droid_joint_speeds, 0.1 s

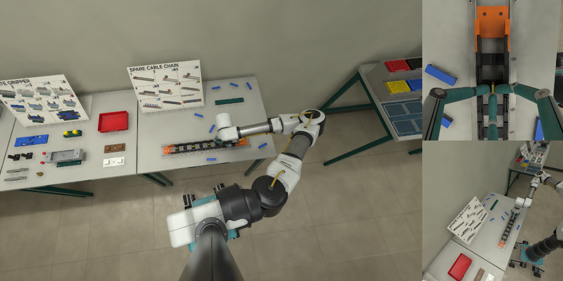R joints 73 58 -102 135 62 -83 -59, 393 -210 33, 2 -7 -100, -77 63 -6, 8, tips 0 -12 199, 9 5 198, -8 5 198. Torso joints 446. Base. Camera 33 -25 1095, 35 -10 -93, -28 -96 0

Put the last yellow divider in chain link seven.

[0.01, 0.00, 0.01, 0.02, 0.02, -0.02, 0.01, 0.93, 0.000, 0.000, 0.000, 0.000, 0.000, 0.000, 0.000, 0.000, 0.000, 0.000, 0.000, 0.000, 0.00]
